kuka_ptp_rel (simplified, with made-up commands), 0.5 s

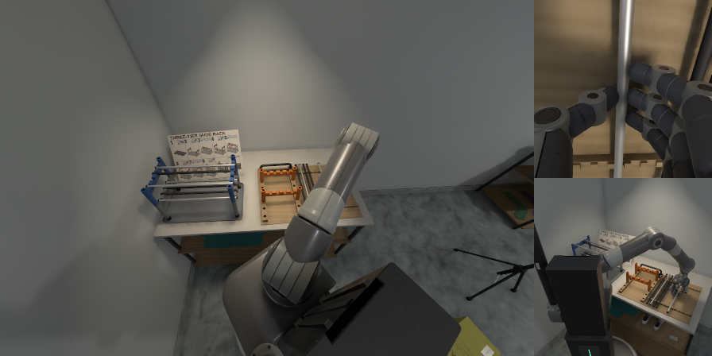R joints 69 64 7 74 -18 53 -137, 344 -582 40, 3 6 -100, 50 86 7, 7, tips 0 -17 175, 30 14 177, 0 14 178, -30 14 178. Torso joints 775. Base. Head -35 50. Camera 3 112 920, 52 -36 -77, -57 -82 0

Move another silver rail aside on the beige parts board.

PTP_REL {A1 -0.01, A2 -0.07, A3 0.00, A4 0.00, A5 -0.02, A6 0.07, A7 -0.01}
GRIP(12.8)
SET_thumb({thumb_x 0.0, thumb_y -8.8, thumb_z 2.7})
SET_index({index_x 0.0, index_y 5.3, index_z 1.3})
SET_middle({middle_x 0.0, middle_y 6.6, middle_z 1.4})
SET_ring({ring_x 0.0, ring_y 6.1, ring_z 1.3})
